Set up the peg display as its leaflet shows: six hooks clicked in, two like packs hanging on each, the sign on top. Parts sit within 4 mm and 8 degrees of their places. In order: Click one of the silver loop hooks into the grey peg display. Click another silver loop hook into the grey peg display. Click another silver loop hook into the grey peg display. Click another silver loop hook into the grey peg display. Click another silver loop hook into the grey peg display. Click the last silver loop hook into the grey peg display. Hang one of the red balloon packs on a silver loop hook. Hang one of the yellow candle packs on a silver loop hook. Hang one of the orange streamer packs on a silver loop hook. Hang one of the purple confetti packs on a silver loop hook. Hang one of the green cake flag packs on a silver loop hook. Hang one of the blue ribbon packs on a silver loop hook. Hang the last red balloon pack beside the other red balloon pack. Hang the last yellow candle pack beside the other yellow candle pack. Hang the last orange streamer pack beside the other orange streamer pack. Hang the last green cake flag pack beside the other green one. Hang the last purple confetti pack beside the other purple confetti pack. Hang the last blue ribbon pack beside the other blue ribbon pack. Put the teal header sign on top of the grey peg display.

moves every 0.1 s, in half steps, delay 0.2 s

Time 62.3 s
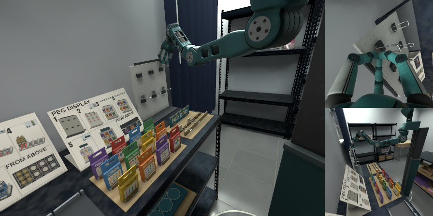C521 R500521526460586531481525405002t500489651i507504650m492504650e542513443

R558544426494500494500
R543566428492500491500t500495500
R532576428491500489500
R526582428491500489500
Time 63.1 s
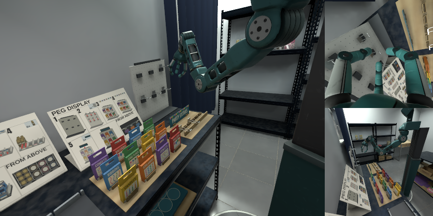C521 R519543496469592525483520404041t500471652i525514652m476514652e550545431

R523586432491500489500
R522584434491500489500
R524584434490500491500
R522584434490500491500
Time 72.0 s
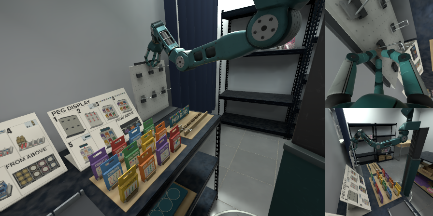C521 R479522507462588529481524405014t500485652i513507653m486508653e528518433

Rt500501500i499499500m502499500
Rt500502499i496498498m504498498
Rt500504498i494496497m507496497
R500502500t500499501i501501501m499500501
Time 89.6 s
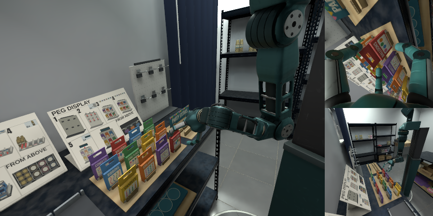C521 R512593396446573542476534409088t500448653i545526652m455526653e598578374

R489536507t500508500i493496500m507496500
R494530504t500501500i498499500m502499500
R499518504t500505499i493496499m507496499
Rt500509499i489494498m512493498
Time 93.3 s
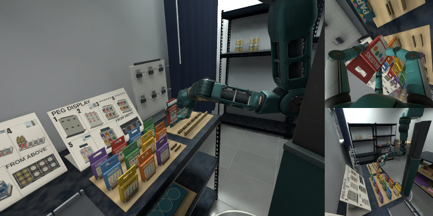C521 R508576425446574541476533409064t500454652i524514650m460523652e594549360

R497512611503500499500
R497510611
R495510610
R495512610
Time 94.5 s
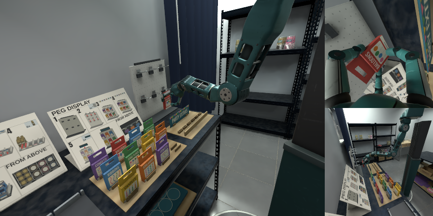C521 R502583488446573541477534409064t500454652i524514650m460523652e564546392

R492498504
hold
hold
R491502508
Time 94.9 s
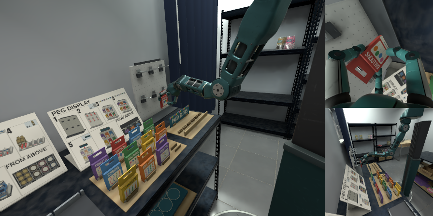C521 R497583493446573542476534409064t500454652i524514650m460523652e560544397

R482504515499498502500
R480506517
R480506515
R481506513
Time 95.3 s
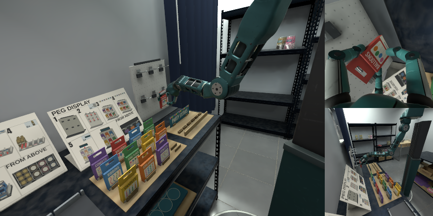C521 R496583494446573541477534409064t500454652i524514650m460523652e559543399

R482506515
R480504517
R475502519
R477502518
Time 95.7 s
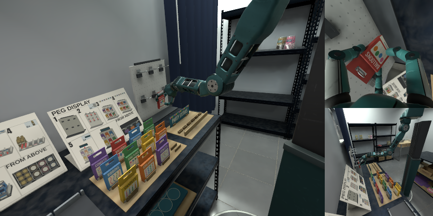C521 R491585498445573541477534409064t500454652i524514650m460523652e554539404

R483502513
R489502507
hold
hold
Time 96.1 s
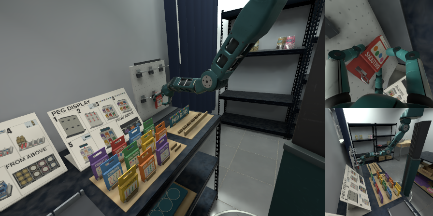C521 R487586501445573541477534409064t500454652i524514650m460523652e551536407

hold
Rt500507499m509495499
R502502501t500501500m500500501
Rt500499500i501501500m499500500
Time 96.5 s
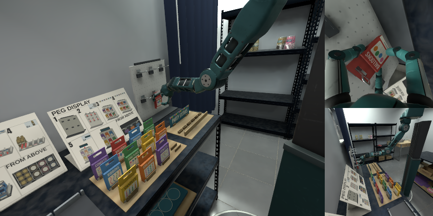C521 R487586501445573541477534409064t500454652i524514650m460523652e551535408

Rt500498500i502501500m499500500
Rt500498500i503502500m499500499
Rt500498500i503502500m499501499
Rt500492500i512507502m494504500
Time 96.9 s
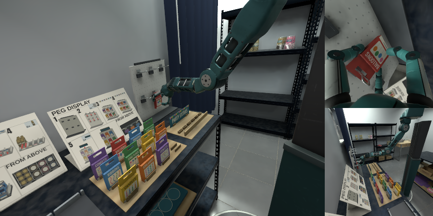C521 R487586501445573541477534409069t500452652i525515650m457525653e551535408

Rt500493500i517510502m494503500
Rt500496500i515509502m497502500
Rt500502500m501499500
R509494490m503498500
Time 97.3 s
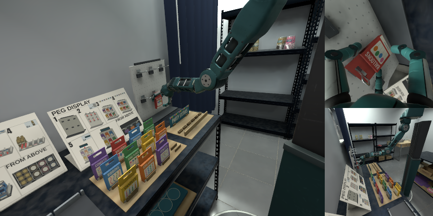C521 R487586501445573541477534409089t500445653i541524652m452528653e551535408

R525486481i502501500
R542468469
R551446460
R550434443
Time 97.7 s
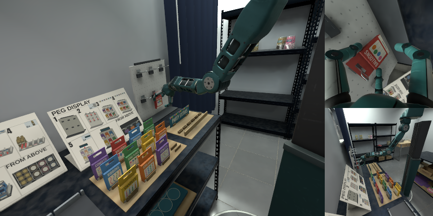C521 R490584498445573541477534409088t500447653i544526652m454526653e553538405

R541434427
R524450409499498502500
R503468396497496501500
R488484389497496501500
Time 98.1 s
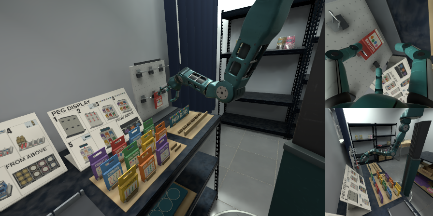C521 R500570485445573541477534409088t500447653i545526652m455526653e562545393

R480494388499496504500
R477500389499496504500
R476500389497496503500
R474500388497496503500
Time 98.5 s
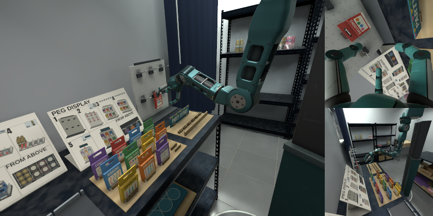C521 R497567462443572539479533408088t500447653i545526652m455526653e569550378

R474502388499494504500
R474502388
R474502386497496503500
R474502388497496503500
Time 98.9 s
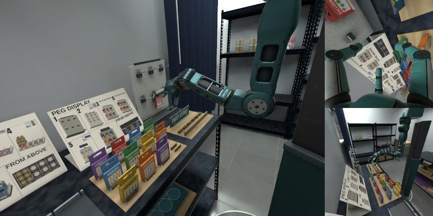C521 R492567435440571537481532407088t500447653i545526652m455526653e578551368

R473502390497494503500
R472502388
R472500388497494503500
R472500388
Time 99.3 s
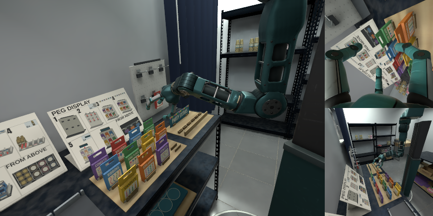C521 R487567415438570535482530406088t500447653i545526652m455526653e582551367

R472502388499496504500
R472502388499496504500
R472500386497494503500
R474500386497494501500
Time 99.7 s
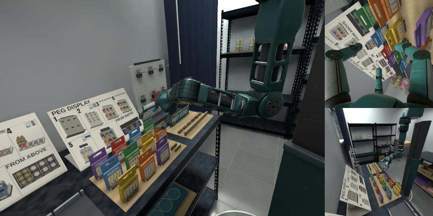C521 R482567391435569533484530406088t500447653i545526652m455526653e579551368

R472500386497494501500
R472500388497496503500
R472500386497496503500
R474508388
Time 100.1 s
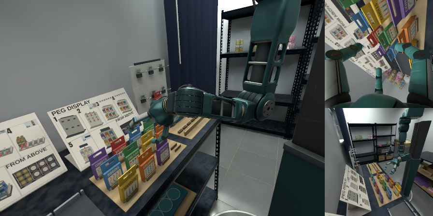C521 R476567367433568530487528405088t500447653i545526652m455526653e570550364

R475516391499498502500
R477532404499502502500
R483552423497506501500
R489570450497512501500
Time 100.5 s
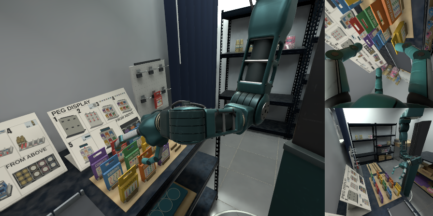C521 R471570344431567529487528405088t500447653i545526652m455526653e560548353

R494582479498516499500
R497576495498514499500
R500558500498512499500
R502534501
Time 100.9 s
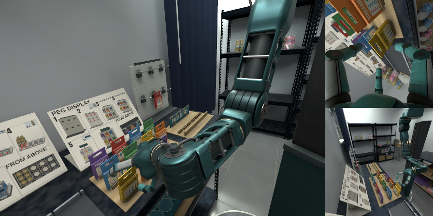C521 R469585335434566535477527406088t500447653i545526652m455526653e552543343

R500514500
hold
hold
R496516505500502500500
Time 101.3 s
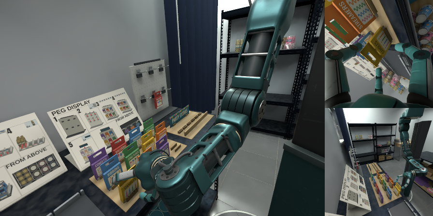C521 R469591335435566537474526407088t500447653i545526652m455526653e549541340

R491536510
R486544510
R487544508t500503500i497499500m502499500
R489538507t500508500i493496500m507496500
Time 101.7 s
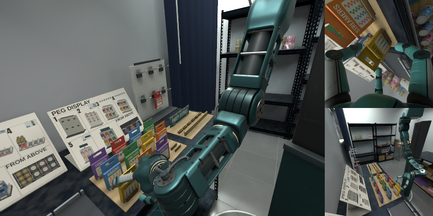C521 R468596337435566538473527408088t500447653i545526652m455526653e547540339

R494530506t500501500i498499500m501499500
R497516503t500505499i494496499m506496499
Rt500508499i490494499m511494498
Rt500513498i485491497m516491497
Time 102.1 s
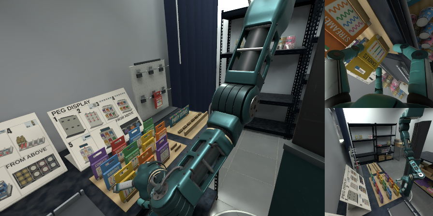C521 R466603338435566538473527408080t500451652i540523652m458524653e541536336

Rt500512498i486492497m514492497
Rt500512498i489493497m512493497
Rt500496502i508505503m493504503
hold
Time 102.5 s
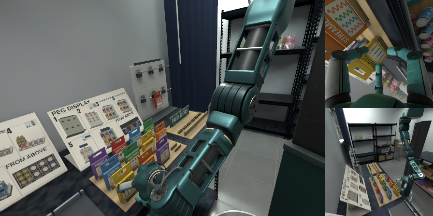C521 R466603338436566538473526407048t500465650i526515649m473515650e541536336

Rt500492502
hold
Rm498501500
R500500500501500498500t500498500i502501500m498501500
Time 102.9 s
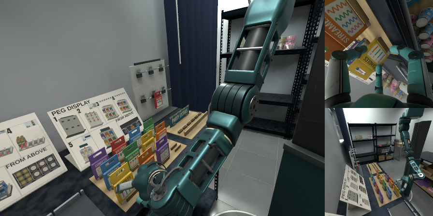C521 R466603338436566538473526407064t500459653i535520653m466520653e541536336

R501498498500500494500t500493500i506504500m494504500
R499494496499500491500t500489500i510506500m490506500
R499492496497500489500
R501492496498502487500
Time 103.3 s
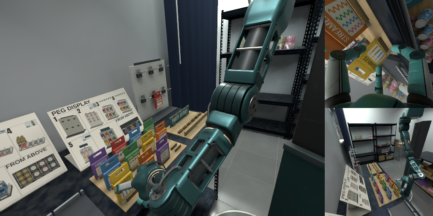C521 R466603338437568538474527407073t500455653i538522653m462522653e541536336

R502492494499502485500
R500490494497500484500
R499490496496500486500
R499492496498500487500
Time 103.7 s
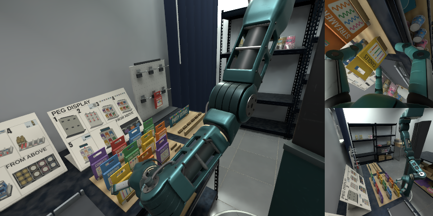C521 R466602336445575537476528407088t500448653i545526653m455526653e540535336

R500492494498502487500
R499492496500502487500
R501494498501500492500
R501498498
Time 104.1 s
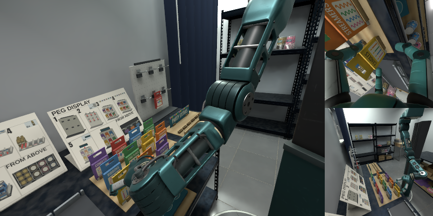C521 R466600335453581536478529407088t500448653i545526653m455526653e538534336

hold
hold
hold
hold
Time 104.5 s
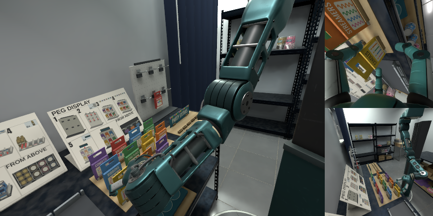C521 R466600335455582536479530407088t500448653i545526653m455526653e537533335

R494504504501500503500
R488508511503498505500
R485510514503498505500
R485510512503498505500
R491506508
